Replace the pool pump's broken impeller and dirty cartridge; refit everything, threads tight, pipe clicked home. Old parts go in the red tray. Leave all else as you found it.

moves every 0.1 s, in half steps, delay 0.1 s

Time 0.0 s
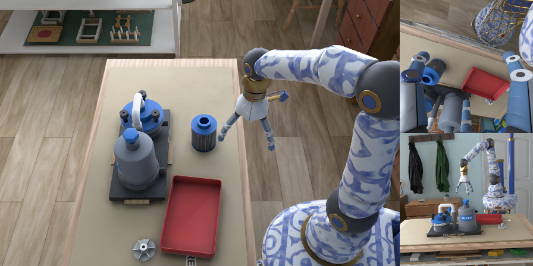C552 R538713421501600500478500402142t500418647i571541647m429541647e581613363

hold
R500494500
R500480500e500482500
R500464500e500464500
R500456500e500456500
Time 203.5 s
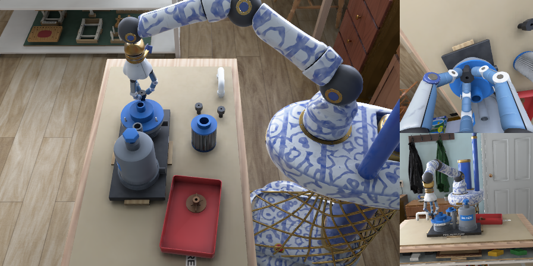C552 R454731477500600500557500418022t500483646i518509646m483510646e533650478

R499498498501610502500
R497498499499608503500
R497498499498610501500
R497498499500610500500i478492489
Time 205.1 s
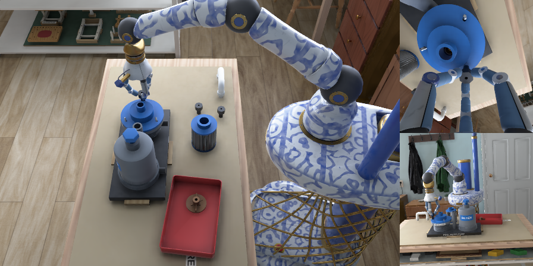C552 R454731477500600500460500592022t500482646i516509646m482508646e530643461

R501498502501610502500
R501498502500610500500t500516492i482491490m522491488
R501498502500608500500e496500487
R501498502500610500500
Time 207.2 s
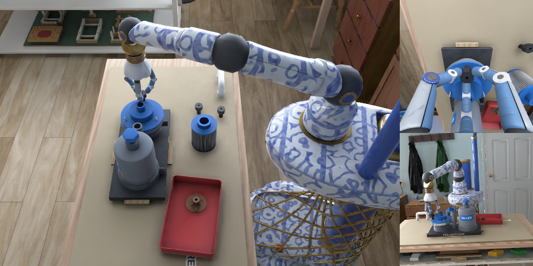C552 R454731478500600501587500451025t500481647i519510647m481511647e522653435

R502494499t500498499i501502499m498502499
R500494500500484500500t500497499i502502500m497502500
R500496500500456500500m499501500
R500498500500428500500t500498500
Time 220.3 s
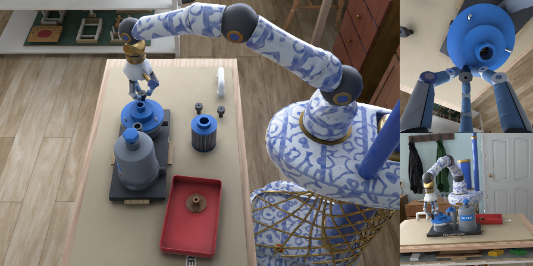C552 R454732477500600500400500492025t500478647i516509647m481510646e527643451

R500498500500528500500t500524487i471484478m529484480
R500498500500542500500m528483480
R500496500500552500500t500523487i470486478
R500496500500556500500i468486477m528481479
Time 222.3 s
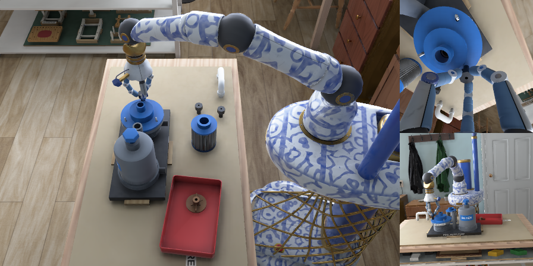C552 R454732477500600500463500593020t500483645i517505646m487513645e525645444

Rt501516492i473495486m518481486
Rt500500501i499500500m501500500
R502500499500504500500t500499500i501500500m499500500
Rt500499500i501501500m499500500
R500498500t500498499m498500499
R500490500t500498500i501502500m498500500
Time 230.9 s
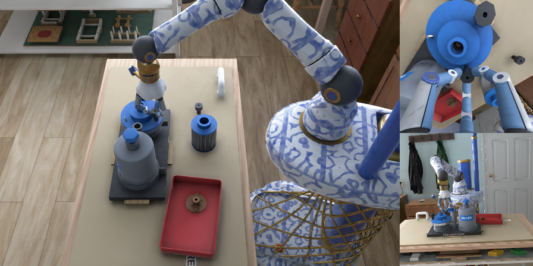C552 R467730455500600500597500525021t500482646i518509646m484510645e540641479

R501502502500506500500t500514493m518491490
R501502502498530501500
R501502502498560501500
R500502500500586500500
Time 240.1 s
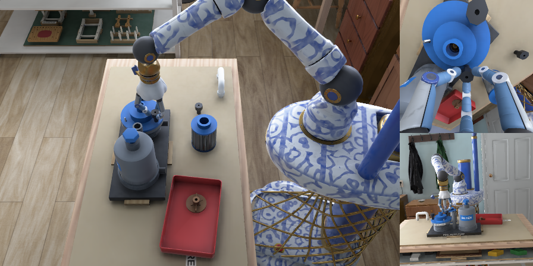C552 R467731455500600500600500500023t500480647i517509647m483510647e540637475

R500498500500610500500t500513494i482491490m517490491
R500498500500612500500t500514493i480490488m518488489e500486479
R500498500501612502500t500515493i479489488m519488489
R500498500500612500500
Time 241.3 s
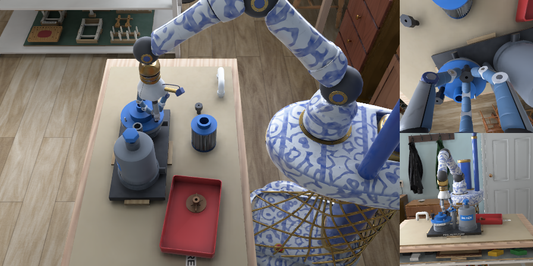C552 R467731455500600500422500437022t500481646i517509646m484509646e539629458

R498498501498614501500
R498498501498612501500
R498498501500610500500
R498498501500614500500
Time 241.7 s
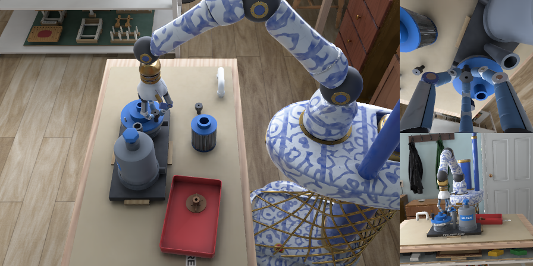C552 R467731455500600500402500518022t500481646i517509646m484509646e538628451

R500498500500612500500
R500498500500612500500t500516492i480491488
R500498500500614500500
R501498502500612500500
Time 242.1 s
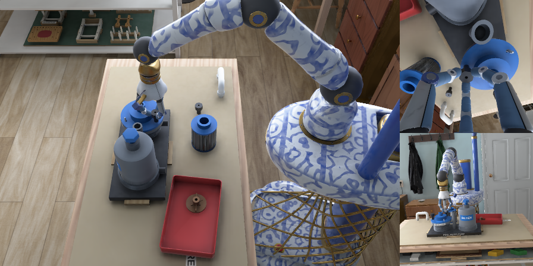C552 R467731455500600500460500591022t500481646i516509646m483509646e537628443

R501498502500612500500
R501498502500614500500
R501498502500612500500
R500498500500612500500
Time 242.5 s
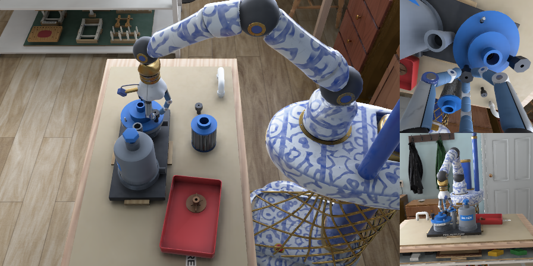C552 R467731455500600500534500594022t500481646i516509646m483509646e536629438

R500498500500612500500
R500498500500612500500
R500500500500610500500
R501498502500614500500
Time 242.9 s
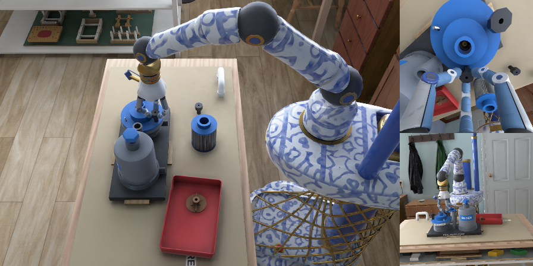C552 R467731455500600500593500536022t500481646i516510646m483509646e535630432

R500500500500600500500
R503502501499578498500e488530445
R502500499499556498500e482554418
R499498498500530500500i482489489m521491488e488542439
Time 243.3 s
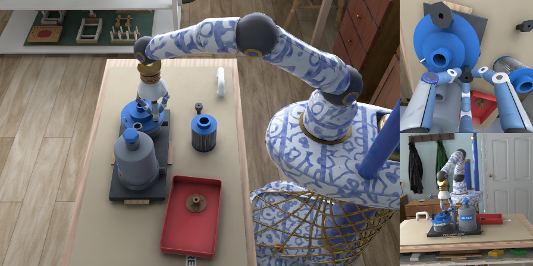C552 R467731456500600500593500463022t500481646i515510646m482508646e534634423

hold
hold
hold
hold
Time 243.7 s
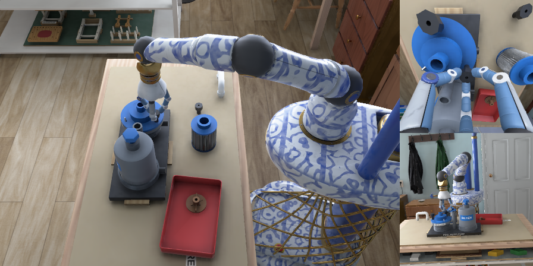C552 R467731456500600500587500451022t500481646i516510646m483509646e532640416

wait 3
Rt500510495i487492493m513494493
R502496499500498500500t500502499i497498499m503498499
Rt500499500i501500500m499500500
Rt500499500i501501500m499501500
R500494500t500499500i501501500m499501500
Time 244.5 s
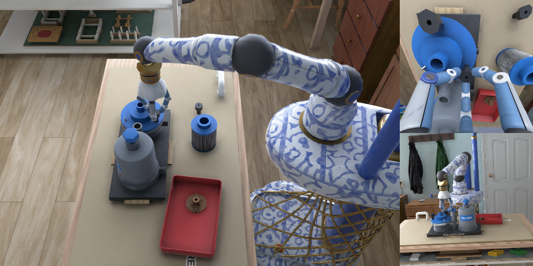C552 R467731455500600500588500452025t500479646i518510647m482509647e532639416

R500492500500494500500t500498500i502501500m499502500
R500494500500470500500t500498499i502501499m498501499
R500498500502440499500m498501500
R501498502503414501500t500499500i502501500m498502500
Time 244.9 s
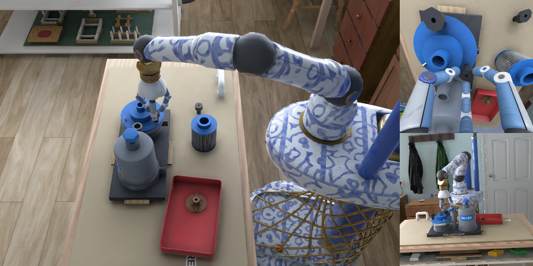C552 R467730455500600500592500461029t500477646i519511646m481510646e533638416

R501498502501396502500t500499501
R500498500500388500500
R500500500500386500500
R500500500500388500500
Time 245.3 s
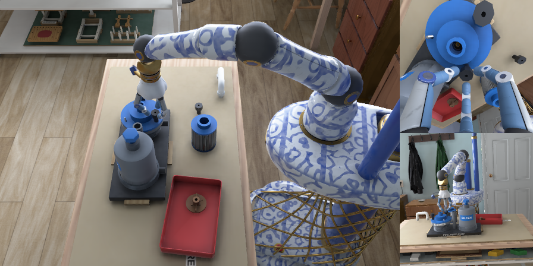C552 R467730455500600500594500534032t500476647i521512646m479512647e534634421

R500498500501388502500
R500498500501386502500
R502498499500388500500
R501500502502386499500e503492522
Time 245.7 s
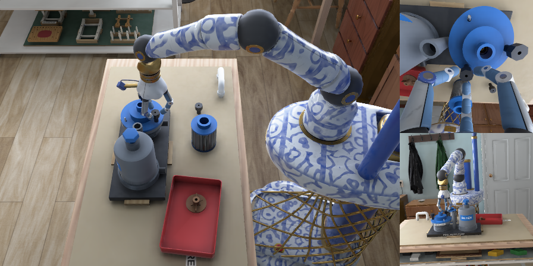C552 R467730455500600500524500597033t500476647i521512646m479512647e536630430

R500500500500388500500
R499500498500388500500
R500498500500388500500
R501498502500388500500
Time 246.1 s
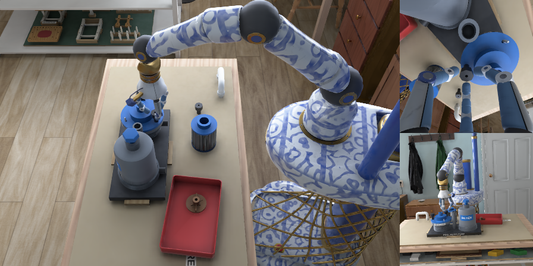C552 R467730455500600500451500587033t500476647i521512646m479512647e536629434

R500498500500388500500
R500500500500388500500
R500500500500386500500
R500500500500388500500
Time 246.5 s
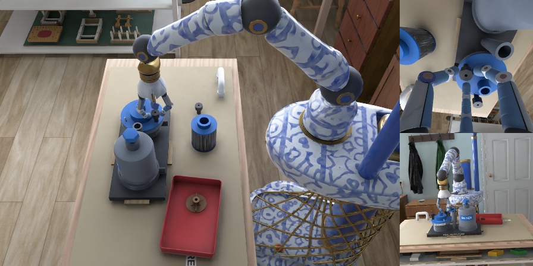C552 R467730455500600500402500520033t500476647i521512646m479512647e537628440

R500500500500388500500
R500498500500386500500
R500498500501388502500
R502500499501388502500
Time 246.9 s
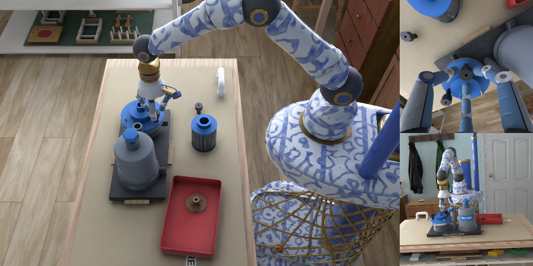C552 R467730455500600500422500438033t500476647i521512646m479512647e538627447

R503500501502390499500
R500500500502388499500
R498500501500386500500
R500500500500388500500
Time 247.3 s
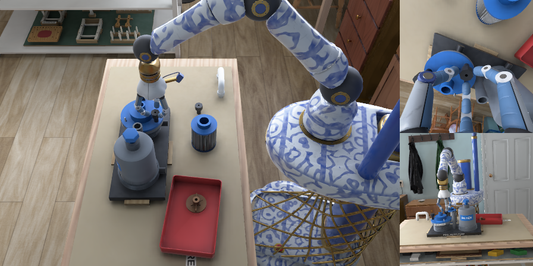C552 R467730455500600500496500400033t500476647i521512646m479512647e539628453

R502500499500388500500e502504520
R502500499500388500500
R500500500500388500500
R499498503500386500500
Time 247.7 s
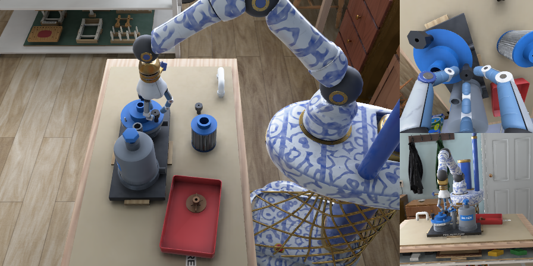C552 R467730455500600500573500432033t500476647i521512646m479512647e539629459

R500500500502392499500
R502502499500408500500e504518543
R504504499500428500500e505546585
R501500502500454500500e505554585
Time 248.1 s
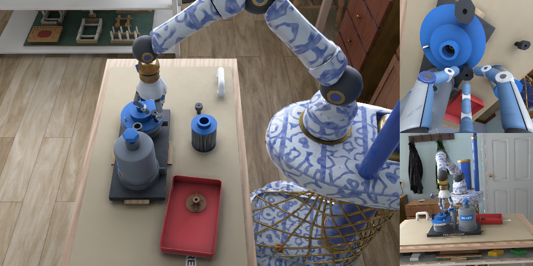C552 R467730455501600500599499512033t500476647i521512646m479512647e540635472

hold
R499498498
R499498498500500500500
R500500500
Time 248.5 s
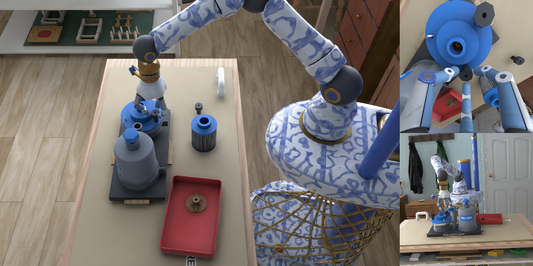C552 R467730455500600500597500526033t500476647i521512646m479512647e540639477

hold
hold
R500504500t500504500i498499500m503498500
R500510500500502500500t500505500i496498500m504498500
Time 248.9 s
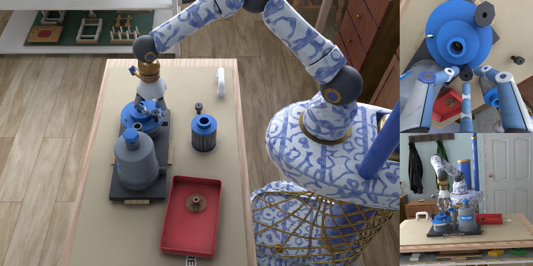C552 R467730455500600500597500526033t500476647i521512646m479512647e540639477

Rt500505500m504498500
R500500500500506500500t500501500i496498500m504498500
R501498502500530500500t500499500i496498500m500499500
R501500502500560500500t500502499i499499499m502499499
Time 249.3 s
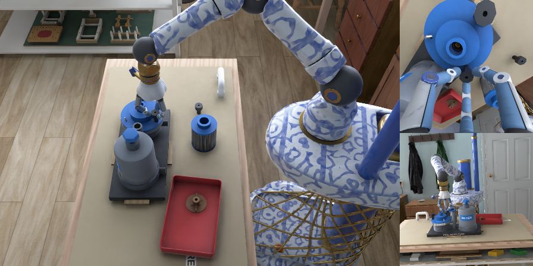C552 R467731455500600500597500523026t500479647i518511647m482511647e540639477

R501500502501588502500t500516493i484491491m517490490
R500500500501606502500t500528485i470483478m531481477
R500498500498612501500t500533478i462479467m539476466e500486479
R500496500498614501500t500532479
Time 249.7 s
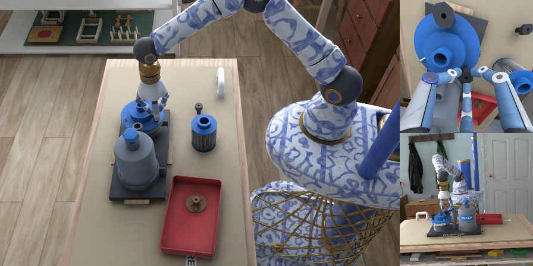C552 R467731455500600500593500462021t500482646i516508645m484511646e540636473

R500496500500614500500i463482468m536476467
R500496500500614500500t500530480i462483468m536475467
R500496500500614500500
R500496500500614500500
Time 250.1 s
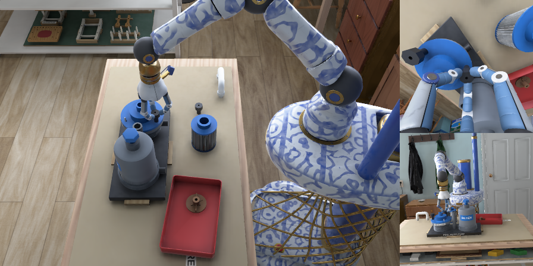C552 R467731455500600500520500402020t500483645i517506645m485512646e539632465

R500496500500614500500i461484468m535474467
R498496501500614500500
R498496501500612500500
R498496501501614502500
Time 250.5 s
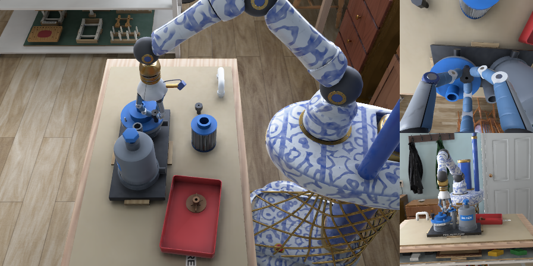C552 R467732455500600500447500415020t500483645i517507645m485512645e539630460

R498496501500614500500i460485468m534473468
R499496503500616500500
R499496503500614500500
R499496503501612502500
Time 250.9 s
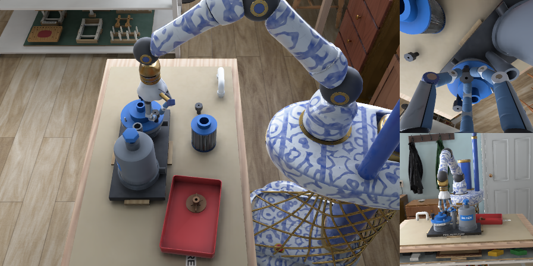C552 R467732455501600500401501488020t500483645i516507645m485512646e538629453

R499496503501612502500
R499496504500616500500i460486468m535474467
R499496504498614501500
R501496504500614500500e500498479
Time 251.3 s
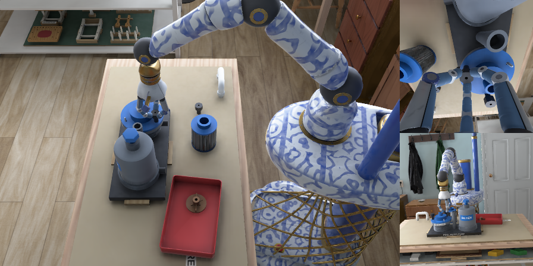C552 R467732455500600500426500568020t500483645i516507645m484511646e538628447

R501496504500614500500
R501496504500612500500
R503496503500598500500
R503496503500580500500
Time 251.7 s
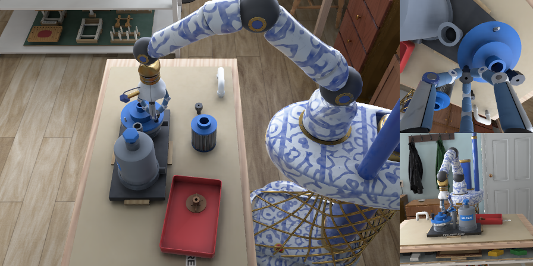C552 R467732455500600500513500599020t500483645i515508645m483511646e537629440

R503496503500568500500
R505496503500560500500
R504494501500556500500
R504494501499556498500
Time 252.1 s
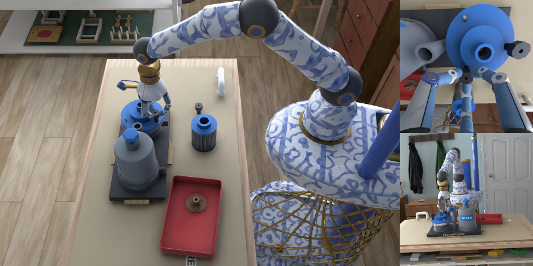C552 R467732455500600500556500583020t500483645i514508645m483510646e536629437

R504496501500556500500
R504496501500556500500i462486469
R504496499500556500500
R504496499500556500500
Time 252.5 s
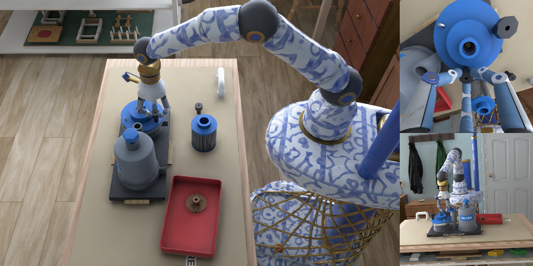C552 R467732456500600500586500552020t500483645i514508645m483510646e536630434

R504496499500556500500
R504496499497556499500
R504496499497556499500
R504496499500556500500
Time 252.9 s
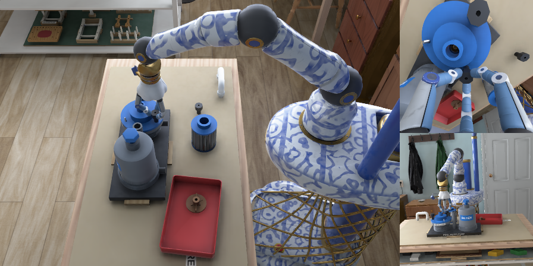C552 R467732456500600500599500511020t500483645i514509645m483510646e535631431

R503496497500558500500
R501496497499556498500e494516462
R503498497499548498500e486534437
R501496497500538500500e487544427
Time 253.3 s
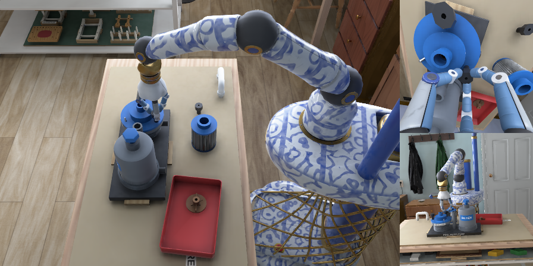C552 R467732456500600500593500464020t500483645i515508645m484511646e533635422

R501496497500522500500i460488469m536473466
Re498512482
hold
hold
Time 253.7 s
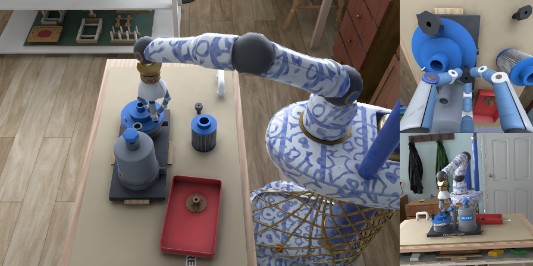C552 R467732456500600500588500452020t500483645i516507645m485512646e532639416

Rt500523487i467488477m529477476
R503496497500498500500t500508496i488496494m511491494
Rt500499500i500500501m500500501
R502496499500500500500t500499500i500501500m499501500
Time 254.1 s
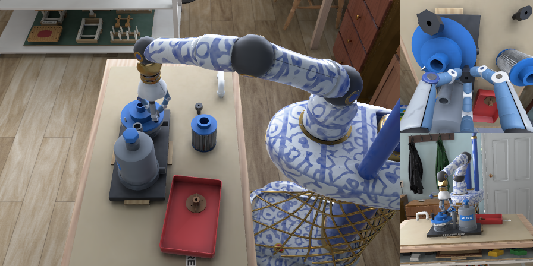C552 R467731456500600500588500453021t500482646i517507646m485512646e532639416

R502492499t500499500i500502500m498501500
R502490499500496500500t500499499i500502499m498501499
R502494499500470500500t500498499i501502499m497501499
R500498500500440500500i502502499m498501500
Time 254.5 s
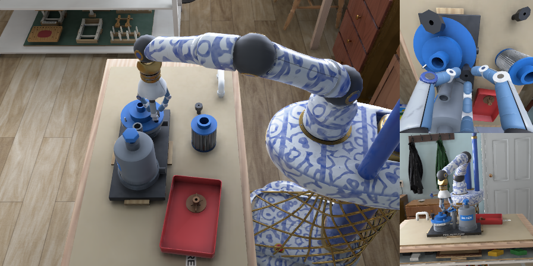C552 R467730455500600500590500456026t500479646i519508646m482513646e533639416

R500500500500414500500i502501500
R501500502503396501500t500499500i502502500m499500500
R501498502503390501500t500498501i501502501m498499501
R500498500500388500500t500498501i501502501
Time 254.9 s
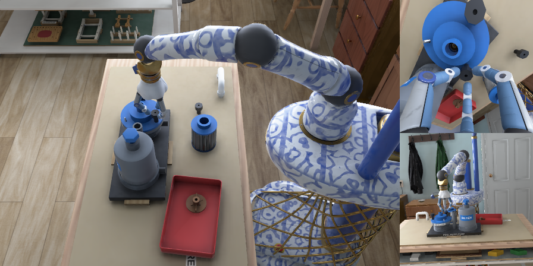C552 R467730456500600500597500523030t500477645i521510645m481514646e534635420

R500500500500386500500t500498501i501502501
R500498500500386500500m499499500
R500498500500388500500
R500498500501390502500t500499500
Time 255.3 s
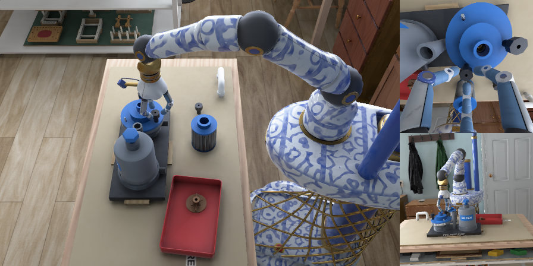C552 R467730455500600500535500594033t500475646i521512646m479513647e535631428

R500500500501388502500
R500500500500388500500
R501500502502388499500e503494522
R501498502500392500500
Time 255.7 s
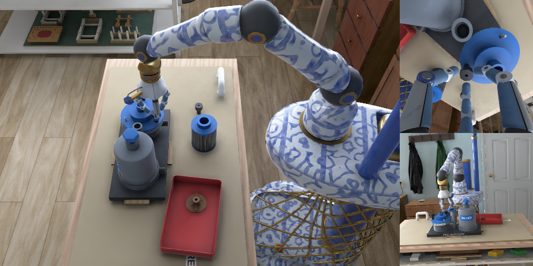C552 R467730455500600500462500592034t500475646i521512646m478513647e536629433

R500498500500406500500
R500500500500424500500
R500500500500458500500
R500500500500488500500
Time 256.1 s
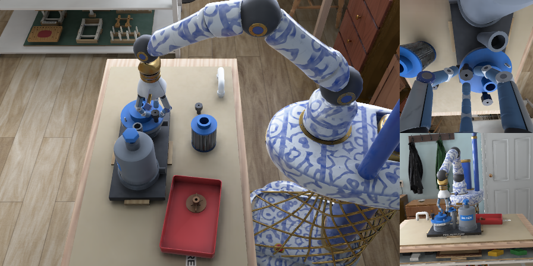C552 R467730456500600500414500550034t500475646i521512646m478513647e537628438

hold
hold
R500506500t500502500i498499500m503498500
R499510498500502500500t500505500i496498500m504497500
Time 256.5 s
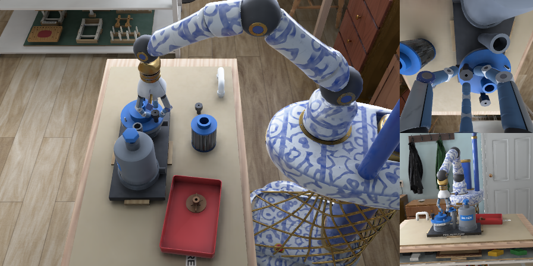C552 R467730455500600500413500549034t500475646i521512646m478513647e537628438

Rm504497500
Rt500505500i496498500m505497500
Rt500505500i496498500m501500500
R498498501t500501500i499500500m502499499
Rt500512494i484491491m517490490
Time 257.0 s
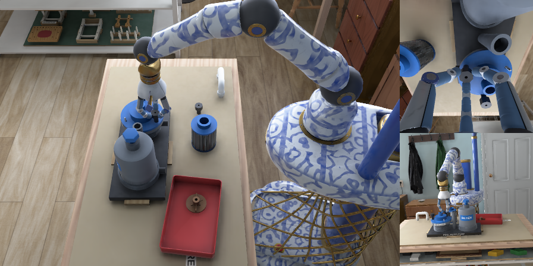C552 R467731455500600500413500549025t500480647i518510647m482510647e536629438

R500500500500502500500t500522487i473484481m530483480
R500498500500514500500t500524486i471484479m530483478
R500498500500530500500i472484481m529483480
R500496500500544500500
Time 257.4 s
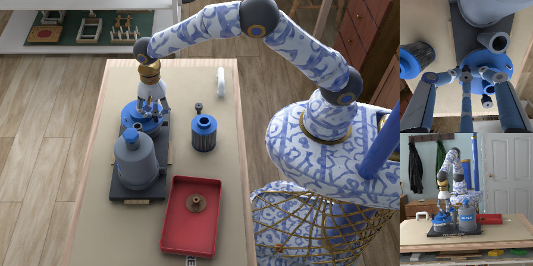C552 R467731455500600500417500556021t500481646i517508646m485510646e536629438

R500496500500552500500t500524486i470485478m528480478
R499496498500556500500t500527484i465484474m529477475
R497496499500558500500t500530481i461484469m530474471
R497496497498558501500t500531480i458485467m529472470
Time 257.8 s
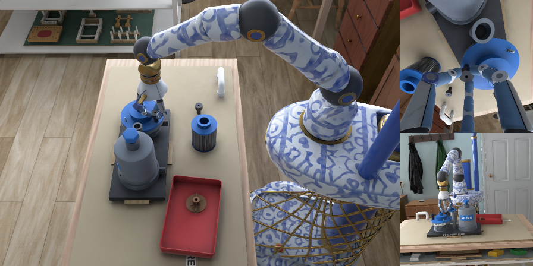C552 R467732456501600500449500586021t500481646i520505646m490513645e536630434

R497496497499556503500t500531479m528471470
R495496497501544502500i457487466m527469470
R500500500500490500500i457488467
Rm526468470
